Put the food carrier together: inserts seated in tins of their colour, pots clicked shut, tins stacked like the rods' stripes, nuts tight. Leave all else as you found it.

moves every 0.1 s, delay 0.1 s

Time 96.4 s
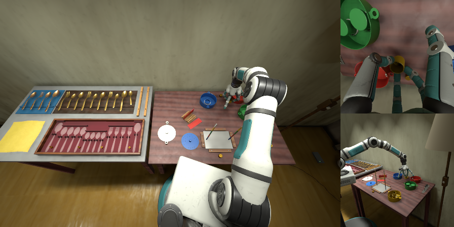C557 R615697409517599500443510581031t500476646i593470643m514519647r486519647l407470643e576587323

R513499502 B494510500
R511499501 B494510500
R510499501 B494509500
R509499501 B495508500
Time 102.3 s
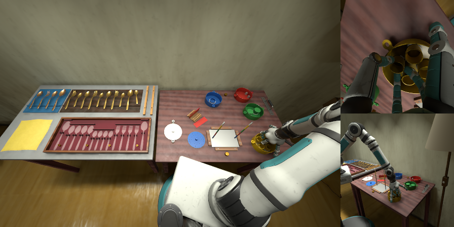C557 R658706329518597515403515519032t500476646i599468640m514519647r486519647l401468640e602560285

R499499500
Ri501499499
Ri502499498r503497498
hold
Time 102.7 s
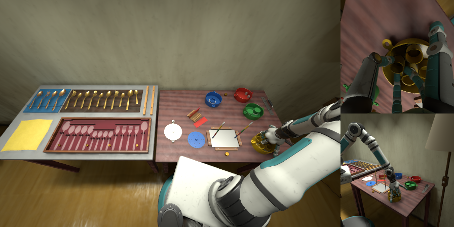C557 R658706329518597515403515519032t500476646i601467639m514519647r486519647l400468640e602560286

Ri500500499
Rt500503499i499500501m498498499r502498499
R499500499t500501500i499500501m499499500r500499500
Rt500499500m500501500r499500500
R500500500r499501500
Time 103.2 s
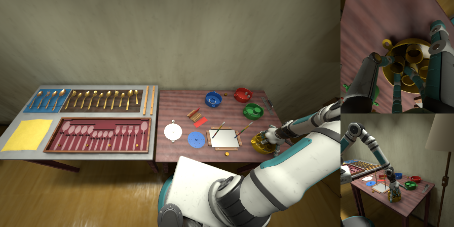C557 R658707329518597515403515519033t500475647i601467639m514520647r485519647l400468640e602561286

R500499500t500499500m501501500
R500496499t500499500m501501500r500501500
R499492499t500498500m501501500r499501500
R499487499i501500499m501501500r499502500l499500499
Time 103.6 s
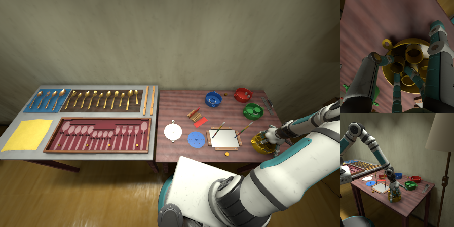C557 R658706329518597515403515519035t500474647i601467639m515521647r485520647l400468640e601560285

R499484499i506498495m501501500l493498495
R500487499i509497493l490496493
R500492499i510497492l490496492
R500495500
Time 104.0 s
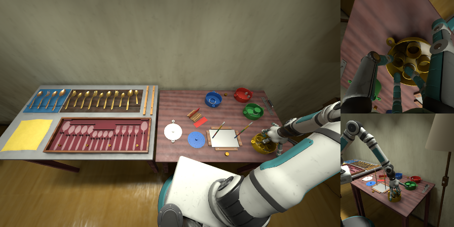C557 R658701329518597515403515519038t500473647i607465634m515522647r484522647l392465634e599557283

Ri504499496l497499497
Rl496499496
hold
R500498499t500502500m499498500r502498500l497499497
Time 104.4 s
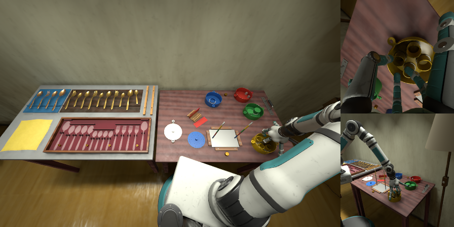C557 R658700329518597515403515519038t500473647i612464630m515522647r484522647l390464632e599557283

R500494499t500506500m497495500r504495500
R498489500t500509500i501500500m495492500r506493500
R494484507500502501500t500510500m493491500r507491500
R490480516500503501500t500511500r507491500
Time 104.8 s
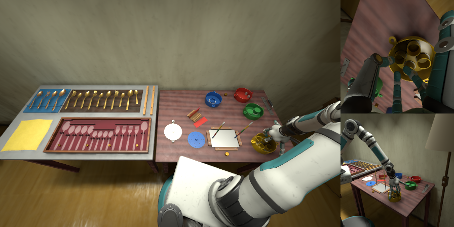C557 R657696331518597515403514521023t500481647i614463629m511516647r489516647l390464632e596554282

R483484528500505502500t500506500m496494499r504494499
R477490538500507503500t500502500m499498499r501498499
R474496543500508503500t500504497i498500501m497495497r503496497l499499499
R473498544500508503500t500502500i499500500m499498500r501498500l497499497
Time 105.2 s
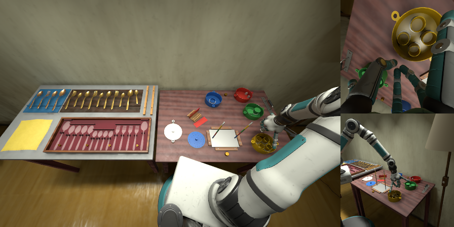C557 R648691346516598513405511530009t500487646i612464630m508510646r492510646l390464632e591554288

R473499544500507503500t500503499m499498499r501498499l498499498
R473499543500508503500t500504498i496501503m497497498r502497498l501500501
R471499542500508503500t500500501i501500499m499500500r501500500l497499497
R467499540500508503500i501500500l497499497
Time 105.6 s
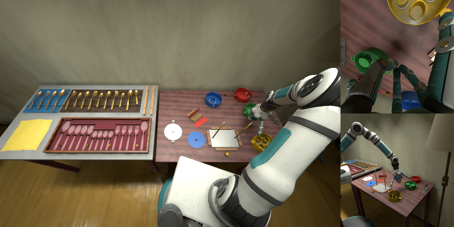C557 R636691365513599510409508541004t500491645i610464631m507508645r493508645l390464632e586558298

R463499535500509504500
R459499530500510504500t500499500i501500499
R455499522500510504500
R452499515499510503500
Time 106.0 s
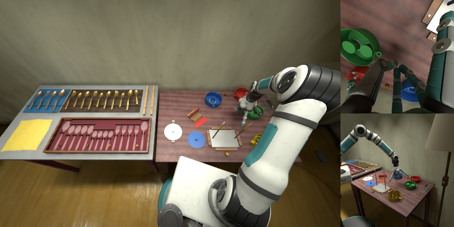C557 R617691379509599508416503555007t500489647i612464630m507509647r493509647l389464631e579561305

R450499507499510503500
R449499500499509503500
R450499493499509503500
R451499487499509503500
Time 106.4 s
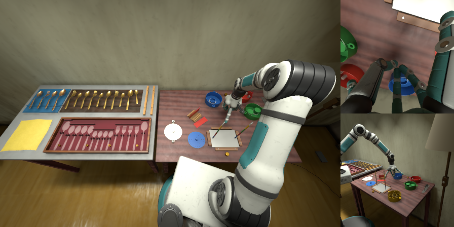C557 R595691380506600505425502566007t500489647i612464629m507509647r493509647l389464631e569558306

R451499484499508503500
R451499483499508503500
R452500482499508503500
R453501482498507503500
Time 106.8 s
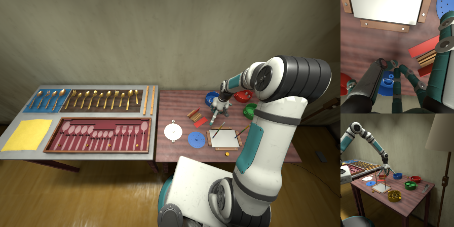C557 R572691373503600503435500576007t500489647i612464629m507509647r493509647l389464631e560553303

R455508483498507503500
R460518485499507503500
R474525490499504502500
R488527495500502501500
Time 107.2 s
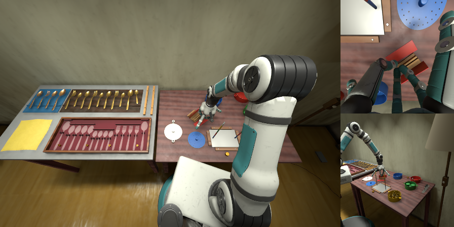C557 R556698367501600500442500581007t500489647i612464629m507509647r493509647l389464631e553554305

R497522498
R500513498
R501505499
hold
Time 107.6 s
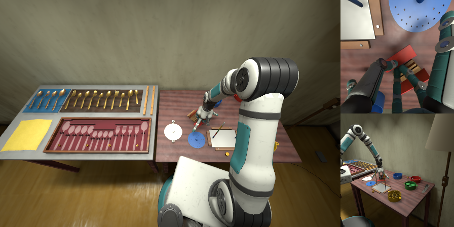C557 R554705366500600500443500582007t500489647i612464629m507509647r493509647l389464631e553558309

hold
hold
hold
hold
R501499499
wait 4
R500499498 B500499500
R499499498 B501498500
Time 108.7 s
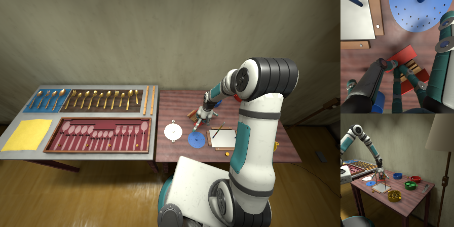C557 R555705366500600500442500582007t500489647i612464629m507509647r493509647l389464631e553558309

R498498499 B501497500
R497499499 B502497500
R495499498 B502496500
R494499498 B503495500
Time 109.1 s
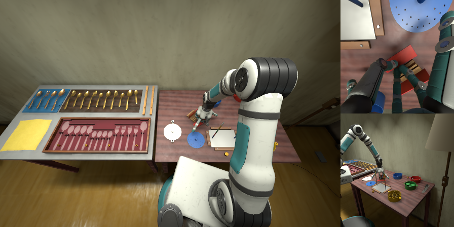C557 R553705366500600500443500582007t500489647i612464629m507509647r493509647l389464631e552558309

R494499498 B503494500
R494499498 B503494500
R493499498 B503493500
R491499498 B504492500
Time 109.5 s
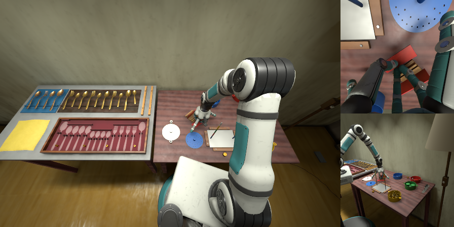C557 R550705366500600500442500582007t500489647i612464629m507509647r493509647l389464631e551558308

R491499498 B505491500
R490499498 B505490500
R489499497 B505490500
R489499497 B505490500
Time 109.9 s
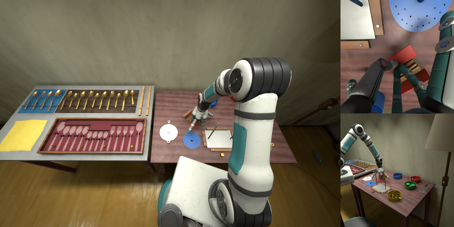C557 R545705365500600500443500582007t500489647i612464629m507509647r493509647l389464631e548558308

R488499498 B505489500
R488499498 B506488500
R487499497 B506487500
R486499497 B506487500
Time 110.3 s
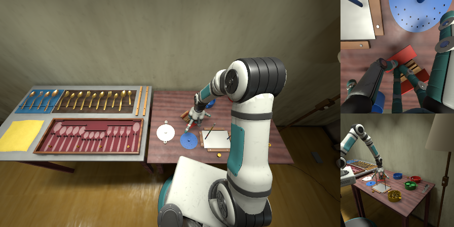C557 R539705364500600500442500582007t500489647i612464629m507509647r493509647l389464631e545557308

R486499497 B506487500
R486499497 B507487500
R485499497 B507486500
R485499497 B507486500
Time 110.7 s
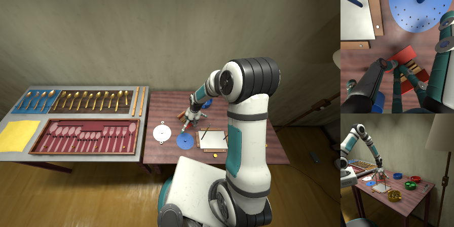C557 R533705363500600500443500582007t500489647i612464629m507509647r493509647l389464631e542557307

R485499497 B507485500
R484499497 B507485500
R484499497 B508485500
R484499497 B508485500
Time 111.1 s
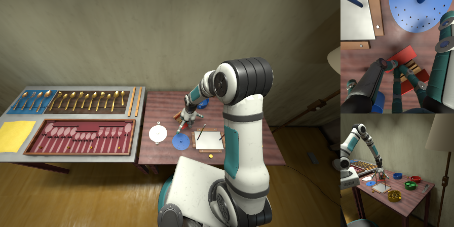C557 R525705362500600501443500582007t500489647i612464629m507509647r493509647l389464631e538558307

R484499497 B507485500
R484499496 B507485500
R484499496 B508485500
R484499497 B508485500
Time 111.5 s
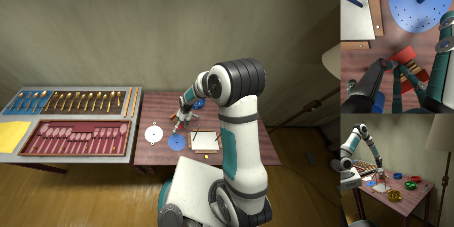C557 R518705361500600501442500582007t500489647i612464629m507509647r493509647l389464631e534558306

R484499497 B507485500
R484499497 B507485500
R485499497 B507485500
R485499497 B507486500
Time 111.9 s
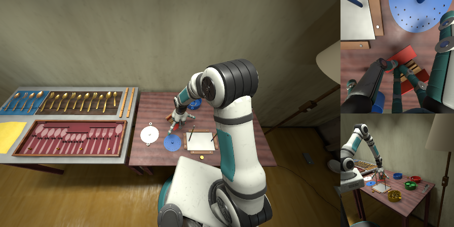C557 R511705360500600501443500582007t500489647i612464629m507509647r493509647l389464631e530558306

R485499496 B507486500
R486499497 B507486500
R486499497 B507487500
R487498497 B506488500
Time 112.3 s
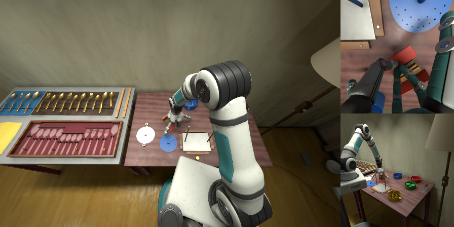C557 R504705359500600500443500582007t500489647i612464629m507509647r493509647l389464631e527559305

R487498498 B506488500
R487499498 B506488500
R488499497 B506488500
R489499497 B505489500
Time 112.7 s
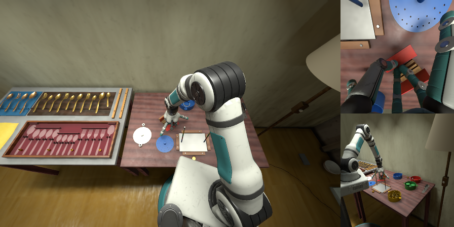C557 R498705359500600500442500582007t500489647i612464629m507509647r493509647l389464631e524560304

R490499497 B505490500
R490499497 B505491500
R490499498 B504491500
R492499498 B504491500
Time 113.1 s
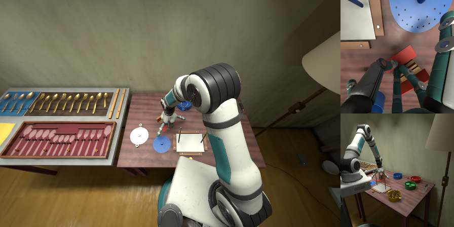C557 R493705358500600501442500582007t500489647i612464629m507509647r493509647l389464631e522560304

R493499498 B504492500
R494499498 B503494500
R494499498 B503495500
R494499498 B502495500
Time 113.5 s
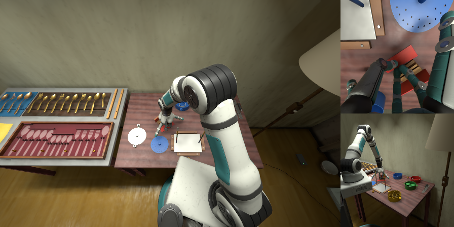C557 R490705357500600500442500582007t500489647i612464629m507509647r493509647l389464631e520561303

R496499499 B502495500
R497498499 B502496500
R498498499 B502497500
R498499499
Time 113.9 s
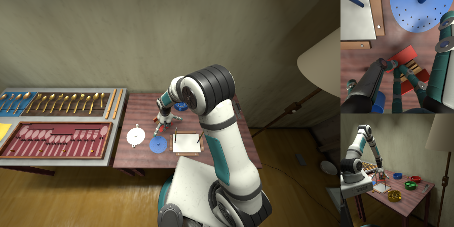C557 R489705357500600500443500582007t500489647i612464629m507509647r493509647l389464631e519561303

hold
hold
hold
hold
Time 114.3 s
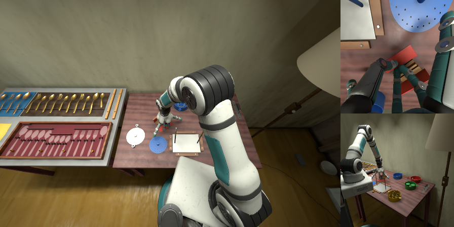C557 R488705357500600500442500582007t500489647i612464629m507509647r493509647l389464631e519561303

R501504499
R502509499
R502512499
R502513499
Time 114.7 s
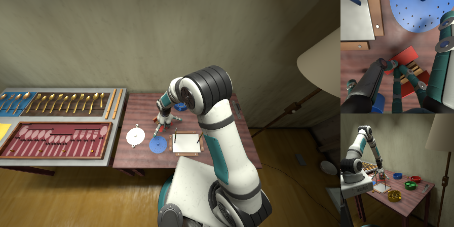C557 R489709357500600500442500582007t500489647i612464629m507509647r493509647l389464631e518563305

R502511499
R502507499
R505502500
R511502500499500500500
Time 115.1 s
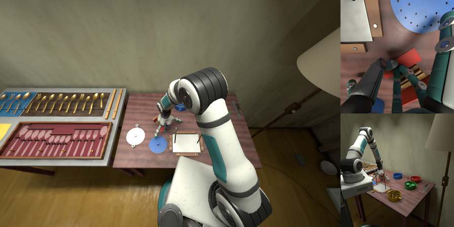C557 R490712358500600501442499582006t500490646i612464629m507508646r493508646l389464631e518565307

R517502501
R521501502t500499501m499501501r500501501
R522501502
R522502502t500498501
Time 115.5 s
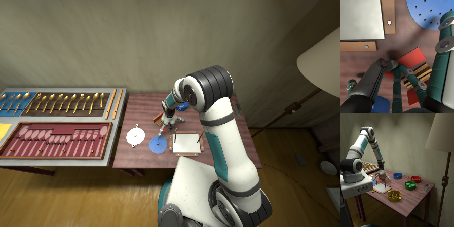C557 R497712359500600500442500582005t500490646i612464629m507508646r494508646l389464631e522564308

R523502502m498502501
R522502502
R518502501r500502501
R513501500t500501500
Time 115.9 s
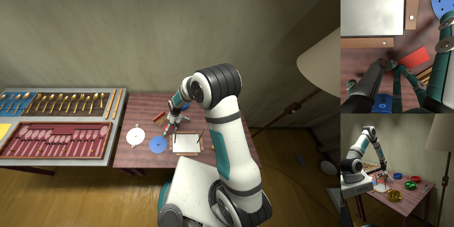C557 R506712361499600500442500582005t500488647i612464629m506507646r493507646l389464631e526564309

R504498499t500501500m499504501r500503501
R497495498
R496488498m499501500r501501500
R499482498m500499499
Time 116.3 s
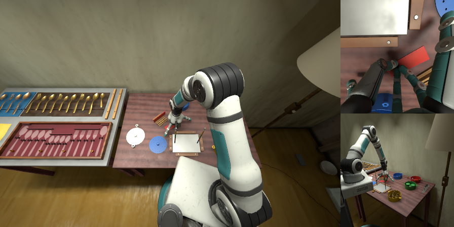C557 R506710360500600500442500582008t500489647i612464629m507511647r492510647l389463631e527562308

R501485498r501499499
R501490499
R500495500
hold
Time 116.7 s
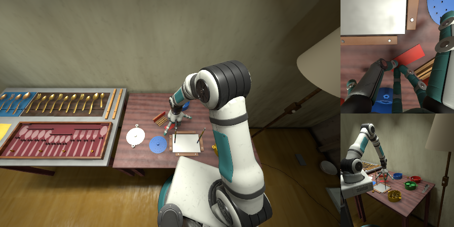C557 R506705360500600500442500582007t500489647i612464629m507509647r493509647l389463631e528559305

hold
hold
R501497499t500496500m501502500r499503500
R501495499t500493500m503505500r497505500
R501492499t500490500m505508500r495508500
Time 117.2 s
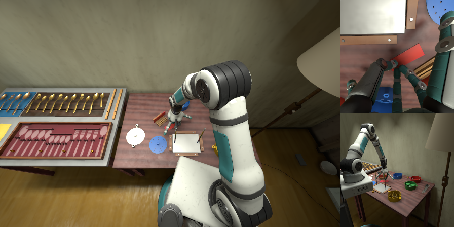C557 R506704360500600500442500582012t500486647i612464629m508511647r492511647l389463631e528559305

R499489499t500489500m507509500r493509500
R494489499500502500500t500489500m507510500r493510500
R490492499501503500500t500489500m507510500r493510500
R489500500501503500500t500489500m507510500r493510500
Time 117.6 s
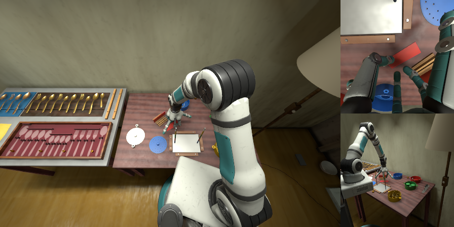C557 R503701360500600500444500583038t500472647i612464629m515521646r484521646l389463630e528557303

R490508500500503500500t500491499m506508500r494508500
R494511500t500494500
R499510499
R501506499
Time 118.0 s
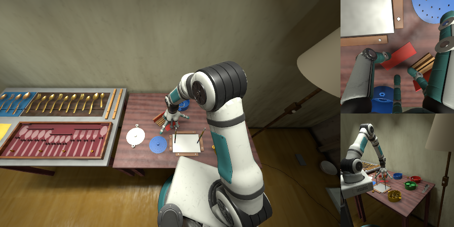C557 R500705361500600500447500585056t500464647i612464629m521529646r479529646l389463630e525560305

R501504499
hold
hold
hold
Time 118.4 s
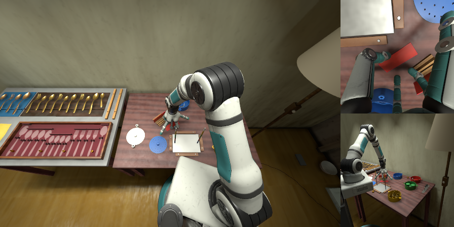C557 R500706361500600500447500585057t500463647i612464629m521529646r479529646l389463630e525561306

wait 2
R500502498
R500506498500499500500
R500510499
R501511499
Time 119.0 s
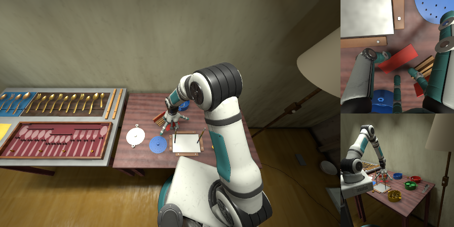C557 R500709361500600500446500584057t500463647i612464629m521529646r479529646l389463630e524562307

R501510499
R500506499
R500503499
hold
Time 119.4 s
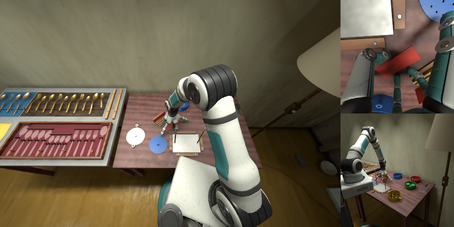C557 R500713360500600500446500584057t500463647i612464629m521529646r479529646l389463630e523565309

hold
Rt500502500m499499500r501499500
Rt500505500m498497500r503497500
Rt500505500
Rt500505500m498497500r502496500
Rt500505500m497497500r502496500
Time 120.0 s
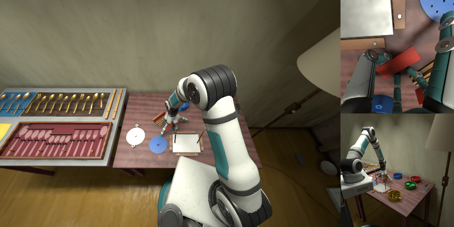C557 R500713360500600500446500584049t500468647i612464629m519527646r481527646l389463630e523565309

Rt500505500m498497500r502496500
Rt500505500m498497500r503497500
Rt500505500m498496500r503497500
Rt500505500m498497500r503497500
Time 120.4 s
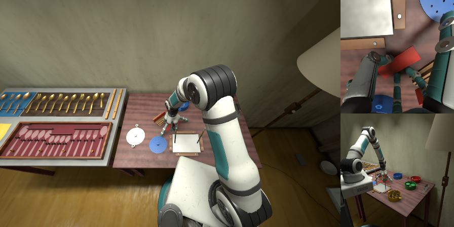C557 R500713360500600500446500584039t500474647i612464629m517523646r484523646l389463630e523565309

Rt500506500m497497500r503496500
Rt500502499m499499500r501499500l499500499
Rt500504497i498500502m498497498r502496498l501501501
Ri497501503l503501503
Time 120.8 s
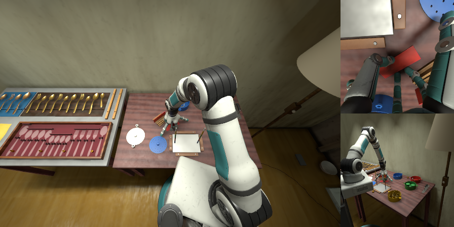C557 R500712361500600500446500584034t500478646i612464629m515522647r485522647l389464631e523565309

Ri495501504l504501503
Ri494502505l504501503
Ri494502505
Ri495502504l505502504
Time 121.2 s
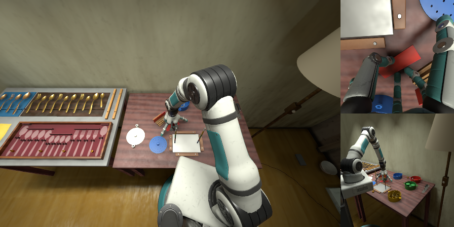C557 R500713361500600500446500584034t500477646i606465634m515521646r485521646l394465635e523565309

R501498499i495502504r501498499l505502504
R501496499i494502504
R501493499
R500491499i496501503
